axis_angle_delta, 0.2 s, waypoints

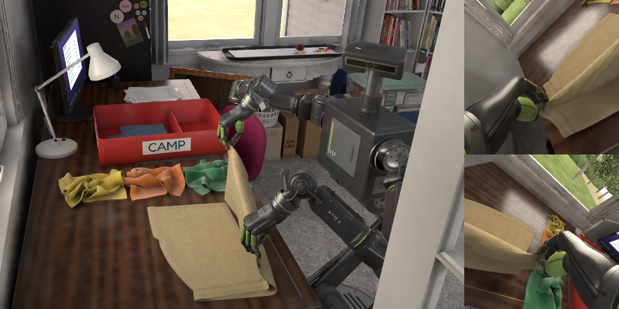R 413 -185 250, -1 0 -100, 98 -21 -1, 0, tips 16 47 121, 24 58 126, 3 55 125, -12 48 122, -28 51 110. L 495 225 153, -1 0 -100, -97 23 1, 0, tips 13 -49 121, 27 -53 125, 4 -58 127, -12 -49 122, -28 -51 109. Base. Camera 973 1158 956, -35 -82 -45, -93 37 5

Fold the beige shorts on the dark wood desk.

right position: 2.1 -0.3 -1.2; rotation: 0.45 0.89 -0.01 0.9; thumb: 0.3 2.5 -1.4; index: -0.4 -2.2 -1.0; middle: 0.1 -1.0 -0.5; ring: 0.0 0.0 0.0; little: 0.0 0.0 0.0
left position: 1.3 -0.1 -0.6; rotation: 0.50 0.87 -0.02 0.9; thumb: 0.6 -2.4 -1.4; index: -0.7 1.7 -0.8; middle: 0.1 1.4 -0.7; ring: 0.0 -0.1 0.0; little: 0.0 0.0 0.0
base: 0.0 0.0 0.0
